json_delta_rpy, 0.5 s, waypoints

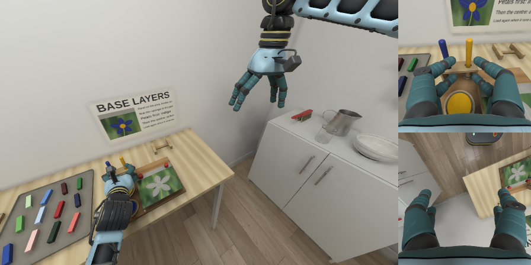R 465 -232 387, 0 0 -100, 0 100 0, 112, tips 19 -66 131, 19 66 131, -19 66 131, -19 -66 131. L 515 242 99, 90 29 -32, 30 -95 -1, 30, tips 19 23 131, 19 -23 131, -19 -22 131, -19 22 131. Base. Camera 139 -14 547, 79 -12 -60, -16 -99 0

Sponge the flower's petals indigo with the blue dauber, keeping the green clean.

{"right": {"position": {"x": -0.1, "y": -0.2, "z": 0.0}, "rotation": {"roll": -0.1, "pitch": 0.0, "yaw": 0.0}}, "left": {"position": {"x": 3.3, "y": 41.8, "z": -0.4}, "rotation": {"roll": 4.7, "pitch": -17.4, "yaw": 3.8}, "grip": 0.24, "thumb": {"thumb_x": 0.0, "thumb_y": -1.3, "thumb_z": 0.0}, "index": {"index_x": 0.0, "index_y": 1.2, "index_z": 0.0}, "middle": {"middle_x": 0.0, "middle_y": 0.4, "middle_z": 0.0}, "ring": {"ring_x": 0.0, "ring_y": -0.4, "ring_z": 0.0}}, "base": {"forward": 0.1, "left": 0.3, "turn_left": 0.0}}
